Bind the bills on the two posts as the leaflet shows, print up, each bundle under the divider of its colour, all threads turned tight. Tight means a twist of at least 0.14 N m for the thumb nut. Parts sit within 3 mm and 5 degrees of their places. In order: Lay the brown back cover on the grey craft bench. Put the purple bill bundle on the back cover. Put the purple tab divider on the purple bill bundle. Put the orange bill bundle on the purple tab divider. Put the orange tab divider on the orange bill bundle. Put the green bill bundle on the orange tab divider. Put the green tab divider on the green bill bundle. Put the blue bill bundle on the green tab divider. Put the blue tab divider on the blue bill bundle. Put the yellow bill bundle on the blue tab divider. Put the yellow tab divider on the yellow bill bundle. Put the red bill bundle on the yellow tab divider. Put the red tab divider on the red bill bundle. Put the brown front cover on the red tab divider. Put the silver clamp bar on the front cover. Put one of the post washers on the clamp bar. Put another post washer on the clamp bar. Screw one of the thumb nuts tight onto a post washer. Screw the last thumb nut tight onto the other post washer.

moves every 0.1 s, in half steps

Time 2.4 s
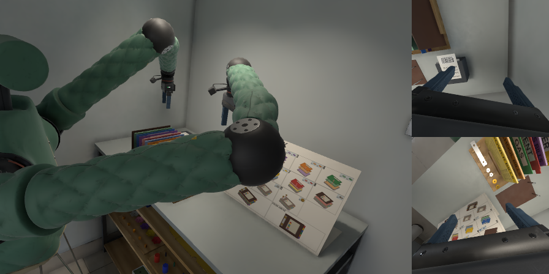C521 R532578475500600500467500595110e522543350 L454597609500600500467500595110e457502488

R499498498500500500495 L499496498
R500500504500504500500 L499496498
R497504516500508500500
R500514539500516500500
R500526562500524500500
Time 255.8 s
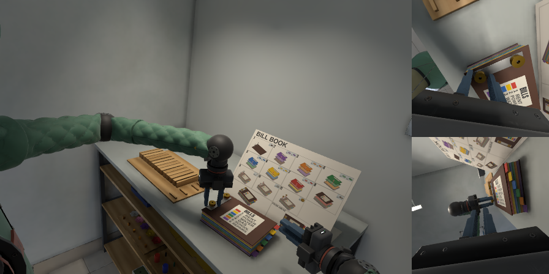C521 R567617396448507585505600495014e580585227 L521636438500600500597500524034e406593491

L496498501500396500466
L498498501500444500500
L497498499500498500500
L497498499500552500500
L497498499500592500500
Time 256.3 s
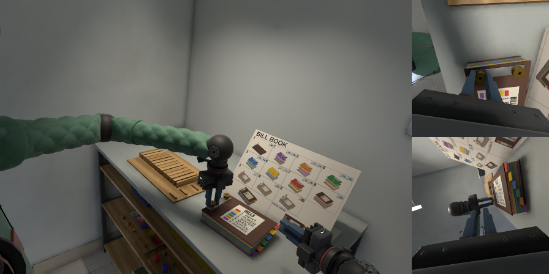C521 R567617396448507585505600495014e580585227 L521636438500600500594500534023e406593491

L498498501500610500500
L497498499499614498500
L497498499499612498500
L497498499500614500500e507482502
L497498499500612500500
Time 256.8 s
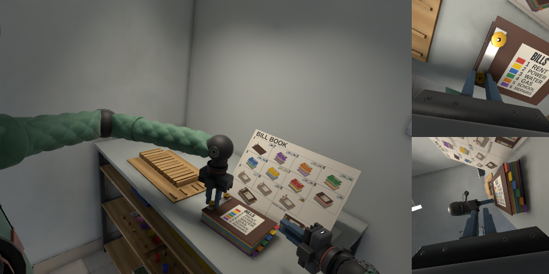C521 R567617396448507585505600495014e580585227 L521636438500600500577500436022e406589491

L497498499500610500500
L498498501500612500500
L496498501499614498500
L496498501499612498500
L496498501500612500500
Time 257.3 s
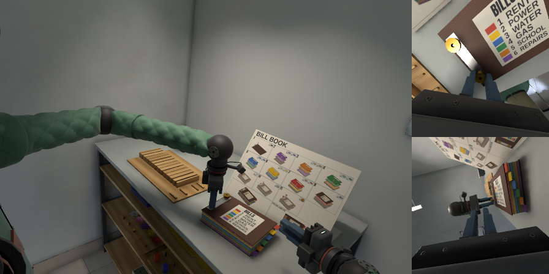C521 R567617396448507585505600495014e580585227 L521636438500600500483500401022e406586492

L497498499502610499500e510490498
L497498499502610499500
L498498501500614500500
L498498501500612500500
L496498501500610500500e508490499
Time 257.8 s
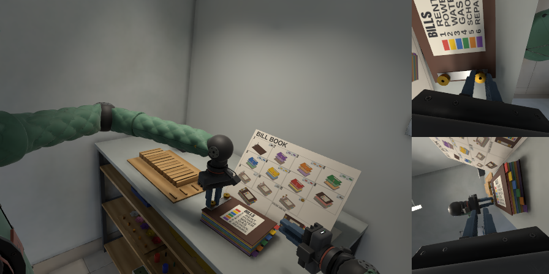C521 R567617396448507585505600495014e580585227 L521637438500600500407500463022e406582492

L496498501500610500500
L498500501500612500500
L498500501500614500500
L498500501502610499500
L498500501502610499500e506490500
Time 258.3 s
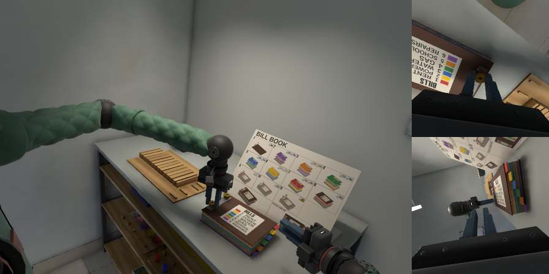C521 R567617396448507585505600495014e580585227 L521637438500600500421500561022e407579493

L498500501500612500500
L498500501500610500500
L498500501500614500500
L498500501500604500500
L498500501499566498500
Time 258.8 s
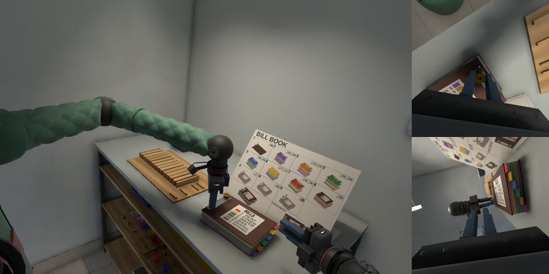C521 R567617396448507585505600495014e580585227 L521637438500600500506500600022e407577493

hold
L498500501500504500500
hold
hold
L498498501500500500500
hold
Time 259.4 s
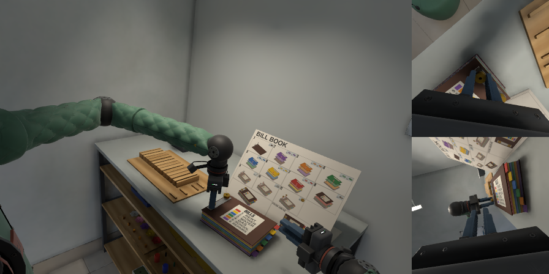C521 R567617396448507585505600495014e580585227 L521637438500600500511500599022e407577493

hold
hold
L497498499500500500500
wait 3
L498498501500498500512
L498498501500490500500
L497498499500476500500
L497498499500442500500
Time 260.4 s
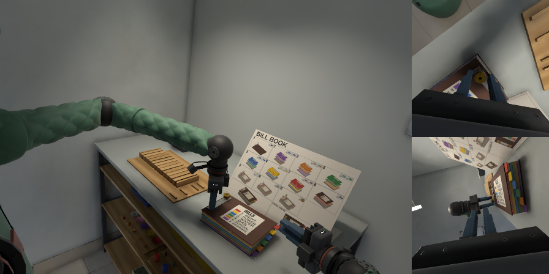C521 R567617396448507585505600495014e580585227 L521637438500600500503500600034e407577493

L498498501500408500500
L498498501500392500500
L497498499500390500500
L497498499500388500500e506510498
L496498501500388500500
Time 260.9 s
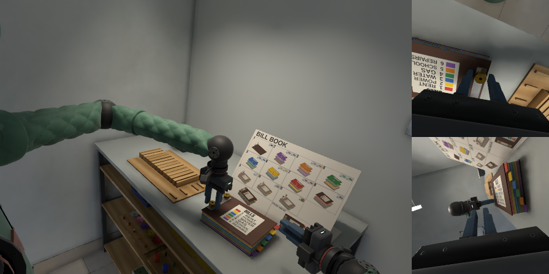C521 R567617396448507585505600495014e580585227 L521637438500600500421500561034e407580493

L496496501500390500500
L497498499500388500500
L497496499500388500500
L498498501500388500500
L498498501500390500500
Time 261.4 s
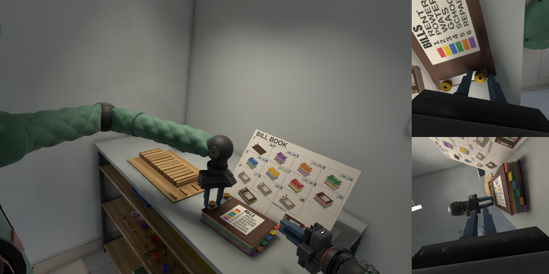C521 R567617396448507585505600495014e580585227 L521637438500600500407500462034e406583492

L497498499500390500500e506510498
L497496499502388499500
L498496501502388499500
L497498499500388500500
L496498501499388498500
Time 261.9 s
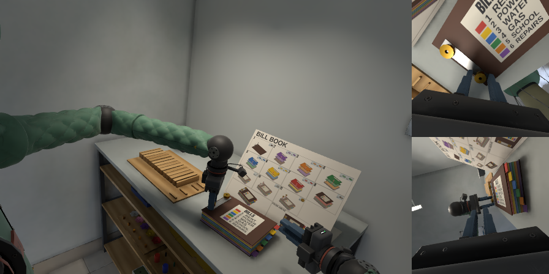C521 R567617396448507585505600495014e580585226 L521637438500600500485500401034e406586492

L498496501499390498500
L497498499500388500500
L497498499500390500500
L498496501500390500500e507514495
L496498501500388500500
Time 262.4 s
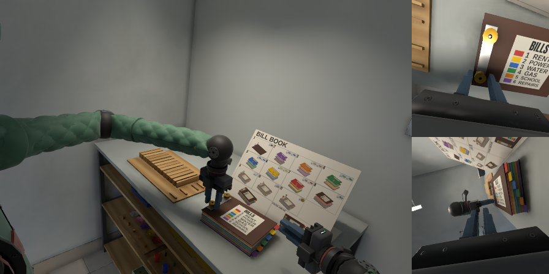C521 R567617396448507585505600495014e580585227 L521637438500600500577500436034e406590491

L497498499500390500500
L497498499500388500500
L498496501500388500500
L498498501500388500500e505516496
L497498499500396500466
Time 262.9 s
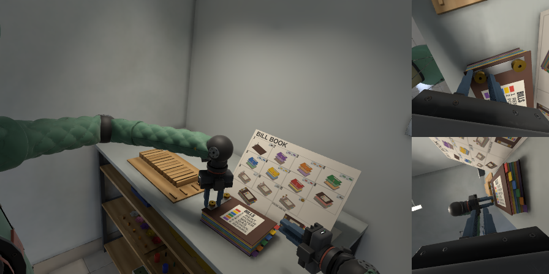C521 R567617396448507585505600495014e580585227 L521637438500600500594500534034e406594490

L497498499500444500500
L496498500500498500500
L496498501500552500500
L498498501500590500500
L498498501500608500500
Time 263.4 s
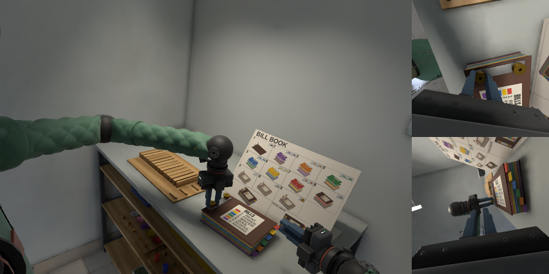C521 R567617396448507585505600495014e580585227 L521637438500600500597500523022e406594490

L498498501500610500500
L498498501500612500500
L498498501500612500500e505482502
L498498501500610500500
L498498501500610500500
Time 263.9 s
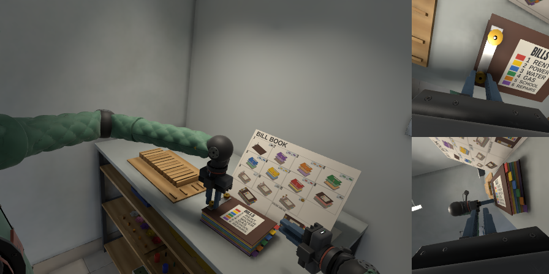C521 R567617396448507585505600495014e580585227 L521637438500600500570500429022e406589491

L498498501500610500500
L498498501500612500500
L498498501499614498500
L498498501499610498500
L498498501502612499500e510488498
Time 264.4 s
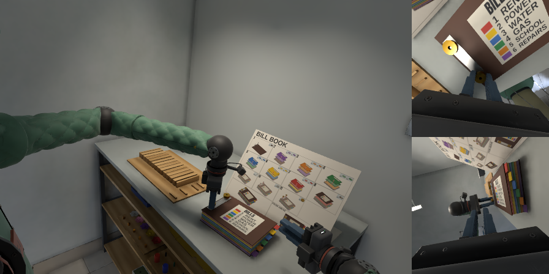C521 R567617396448507585505600495014e580585227 L520637438500600500476500403022e406586492

L497498499502610499500
L497498499500610500500
L497498499500614500500
L497498499500612500500
L497498499500610500500e510492498
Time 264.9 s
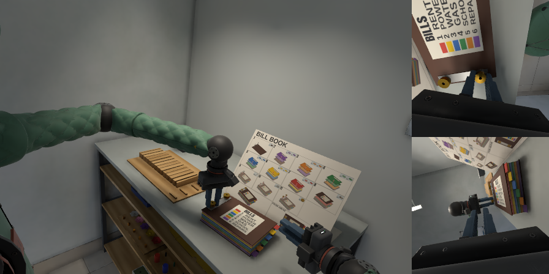C521 R567617396448507585505600495014e580585227 L521637438500600500404500470022e406583492

L497498499500612500500
L497498499500610500500
L497498499500612500500
L497498499500612500500
L497498499500612500500e508490499
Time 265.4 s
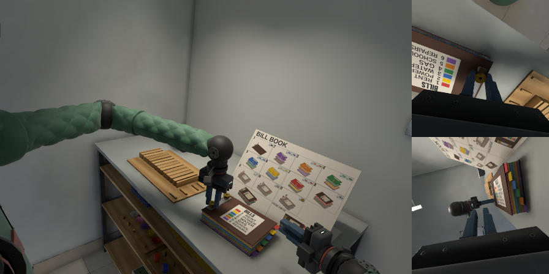C521 R567617396448507585505600495014e580585227 L521637438500600500425500566022e407580493

L497498499500612500500
L497498499500612500500
L497498499500604500500
L497498499500570500500
L497498499500532500500
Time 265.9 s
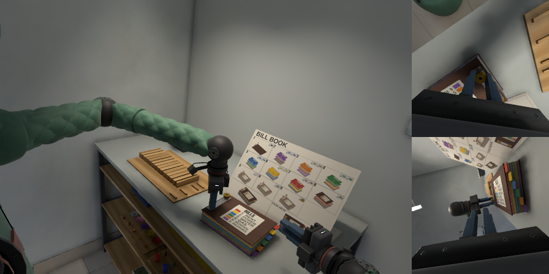C521 R567617396448507585505600495014e580585227 L521637438500600500506500600022e407577493

hold
hold
L496498500499492498512
L496498500499480498500
L496498500500446500500
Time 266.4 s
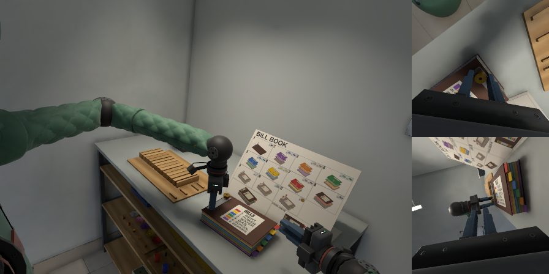C521 R567617396448507585505600495014e580585227 L520637438501600500503500600034e406578493

L498496501500414500500e511508496
L500498500500400500500
L498498501500396500500
L498498501500396500500
L496496501500398500500e506508498
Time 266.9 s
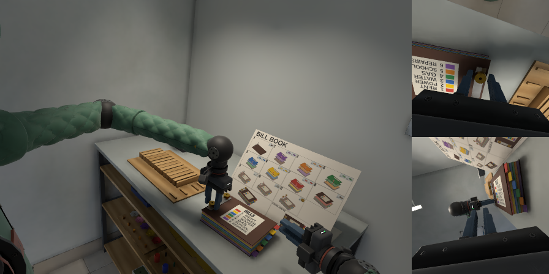C521 R567617396448507585505600495014e580585227 L521637438500600500425500566034e407580493

L496498500499398498500
L497498499499396498500
L497498499498396501500
L498496501498396501500
L498498501500396500500
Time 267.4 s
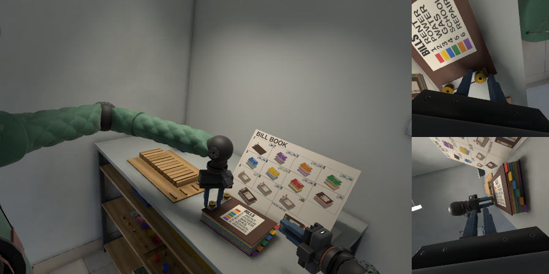C521 R567617396448507585505600495014e580585227 L521637438500600500403500476034e406582492

L498498501500398500500
L497496499500396500500e506508498
L497496499500396500500
L497498499500396500500
L496500501500406500466
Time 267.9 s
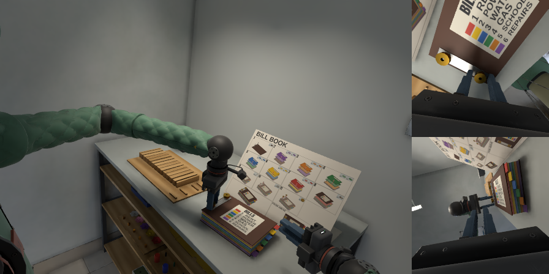C521 R567617396448507585505600495014e580585227 L521637438500600499464499407034e406585492

L496498501500448500500
L498496501502496499500
L499496498502528499500
L499496498500544500500
L497496499500552500500
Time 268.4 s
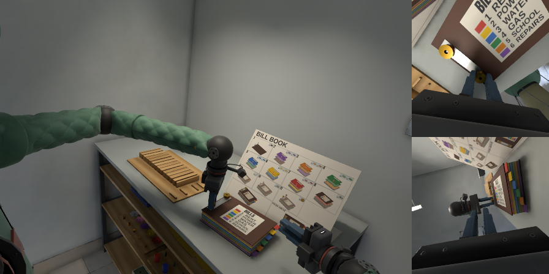C521 R567617396448507585505600495014e580585227 L520637438500600500469500405022e406585492

L497496499499552498500
L497496499499550498500
L497496499500550500500
L497496499500552500500
L497496499500552500500
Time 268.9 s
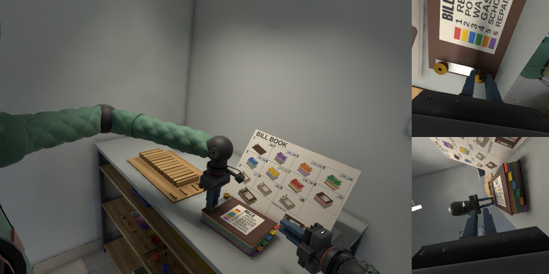C521 R567617396448507585505600495014e580585226 L520637438500600500429500429022e406584492

L497496499500552500500
L497496499500552500500
L497496499500550500500
L497496499500548500500e506492500
L497498499500488500500
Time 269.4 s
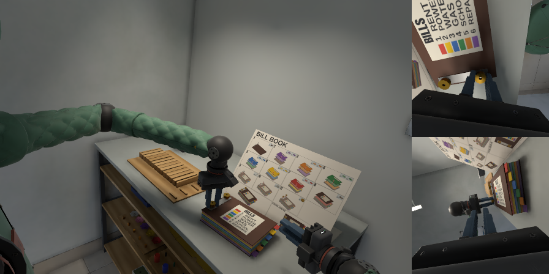C521 R567617396448507585505600495014e580585226 L521637438500600500405500468022e406582492

hold
hold
hold
hold
L498498501500502500500
L498498501500508500500
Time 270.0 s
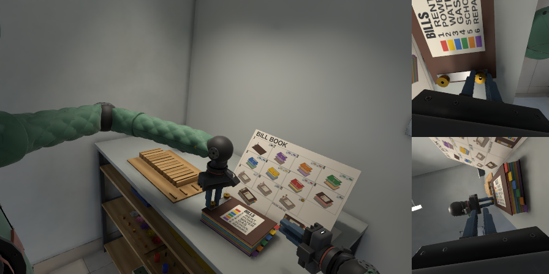C521 R567617396448507585505600495014e580585227 L521637438500600500410500456022e406582492

L498498501500512500500
L496498501500512500500
L496498501500508500500
hold
hold
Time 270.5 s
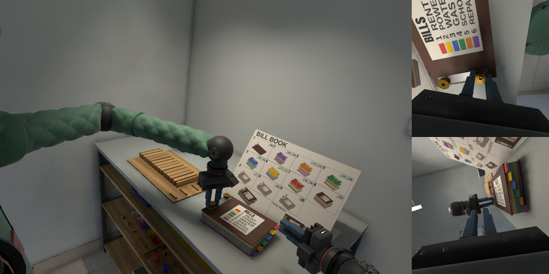C521 R567617396448507585505600495014e580585227 L521637438500600500407500463022e406582492

L498498501500502500512
hold
hold
hold
L497494499
L497486499
